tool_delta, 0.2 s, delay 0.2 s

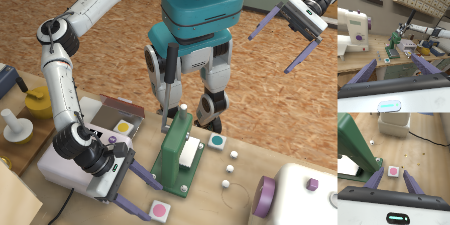R -41 722 264, 60 77 -21, -33 0 -94, 72. L 292 560 635, -69 34 -64, -72 -37 58, 128. Camera 1643, 0 80 60, 100 -1 0

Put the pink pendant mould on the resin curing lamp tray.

R498501533501500499500 L500500500
